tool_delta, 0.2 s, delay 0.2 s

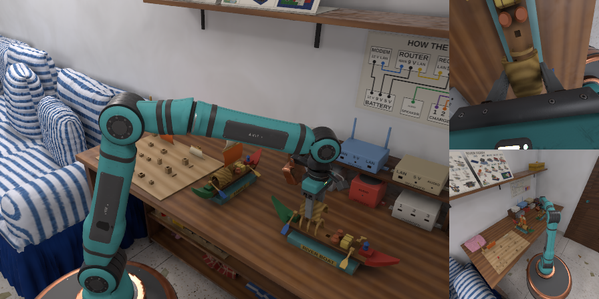R 271 698 887, 0 100 0, -66 0 -75, 56. Base. Camera 1609, 0 48 88, 100 1 0

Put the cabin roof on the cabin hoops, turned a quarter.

R498500518500507500490 B500500500
